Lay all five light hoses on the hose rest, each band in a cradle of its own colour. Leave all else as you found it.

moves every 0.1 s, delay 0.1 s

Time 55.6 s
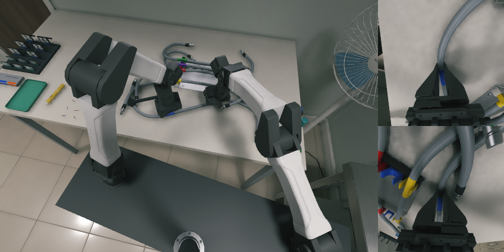C561 R529672380476594523519528406013 L466674360505600499474503596012

L503508502501500498495
R501507497498499499490
hold
hold
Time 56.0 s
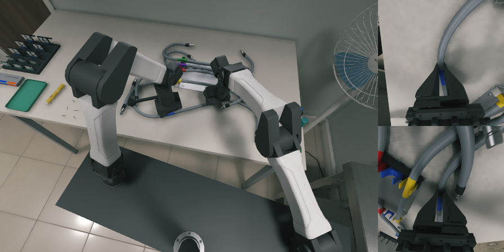C561 R529672380476594523519528406012 L466674360504600499474503596011

hold
hold
R501495501503499500500 L505499503503499499500
R501481506507498501500 L506489505506498500500
R500460514514496503500 L508476507509497501500
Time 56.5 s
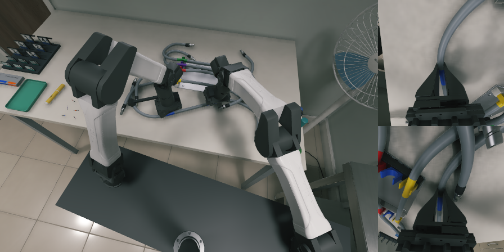C561 R530672380476594523519528406012 L466674360504600499474502597011

R497440526521495505500 L509464509512495502500
R494428537526493507500 L511460510513493502500
R492424545528491509500 L512460511513492503500
R488423549529490510500 L513463511513491503500
